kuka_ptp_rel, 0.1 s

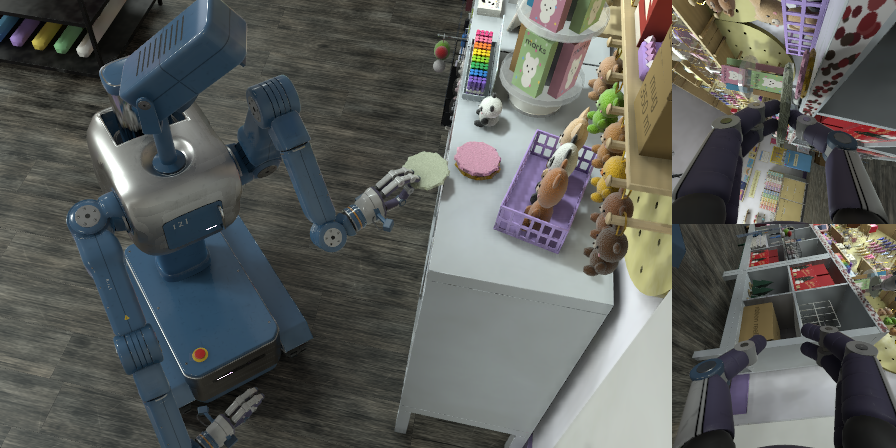R joints 75 4 38 75 -102 -141, 534 -40 497, -26 97 1, 10 2 100, 38, tips 0 -28 145, 12 27 146, -12 26 146. L joints 163 -1 119 86 99 -37, 442 453 977, -4 98 18, 9 18 -98, 5, tips 0 11 146, 12 -10 147, -12 -12 146. Torso joints 394. Camera 1256 -254 2216, -51 32 -80, 51 86 1

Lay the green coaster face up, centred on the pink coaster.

R: PTP_REL {A1 0.04, A2 0.00, A3 0.08, A4 -0.01, A5 0.01, A6 -0.04}
R: GRIP(37.9)
L: PTP_REL {A1 0.61, A2 2.41, A3 -4.19, A4 0.95, A5 0.01, A6 -4.86}
L: GRIP(0.0)
